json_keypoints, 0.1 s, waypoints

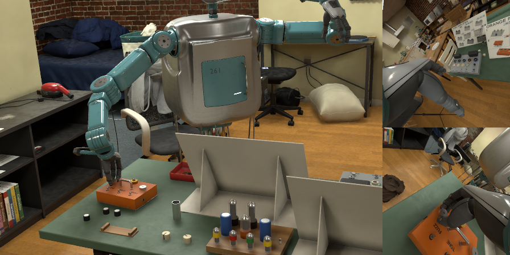R 278 -546 62, -1 -1 -100, -76 65 0, 19, tips 15 29 125, 24 63 126, 7 64 125. L 415 315 492, 0 0 -100, -100 0 0, 96, tips 15 12 123, 21 -106 124, 4 -106 125. Base. Camera 1996 -953 807, -88 37 -31, 41 91 -6
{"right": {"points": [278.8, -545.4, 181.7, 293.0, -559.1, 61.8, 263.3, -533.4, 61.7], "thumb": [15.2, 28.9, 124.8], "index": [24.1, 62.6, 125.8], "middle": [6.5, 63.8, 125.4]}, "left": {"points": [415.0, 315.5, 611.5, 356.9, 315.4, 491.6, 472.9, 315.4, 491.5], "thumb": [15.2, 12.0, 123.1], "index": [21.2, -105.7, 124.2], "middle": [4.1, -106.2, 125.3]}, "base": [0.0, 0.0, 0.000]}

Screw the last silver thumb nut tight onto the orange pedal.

{"right": {"points": [279.0, -546.0, 181.6, 286.8, -555.4, 61.6, 269.9, -538.0, 61.6], "thumb": [15.7, 34.9, 123.3], "index": [23.8, 60.5, 125.4], "middle": [6.5, 63.2, 124.7]}, "left": {"points": [414.2, 315.1, 611.3, 356.2, 315.0, 491.3, 472.2, 315.1, 491.3]}, "base": [-0.4, 0.0, 0.000]}
